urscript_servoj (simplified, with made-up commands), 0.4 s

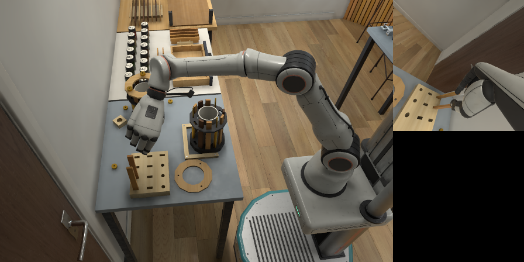R joints 24 32 75 22 84 -146, 722 -123 1070, 32 -1 -95, 22 97 6, 8, tips 22 43 176, 22 84 177, 9 62 105, -14 57 94, -30 55 85. Torso joints 528. Base. Camera 618 544 1950, -8 -63 -77, -99 12 0
servoj([0.4204, 0.5520, 1.3140, 0.3834, 1.4697, -2.5526])
rq_move(239)
set_thumb([0.022, 0.043, 0.176])
set_index([0.022, 0.084, 0.177])
set_middle([0.009, 0.062, 0.105])
set_ring([-0.014, 0.057, 0.094])
set_little([-0.030, 0.055, 0.085])
set_torso([0.528])
set_base([0.000, 0.000, 0.0000])

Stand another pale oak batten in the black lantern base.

servoj([0.3311, 0.7573, 1.0319, 0.3248, 1.5911, -2.6893])
rq_move(255)
set_thumb([0.022, 0.047, 0.177])
set_index([0.022, 0.085, 0.178])
set_middle([0.009, 0.062, 0.106])
set_ring([-0.014, 0.058, 0.094])
set_base([0.000, 0.000, 0.0001])
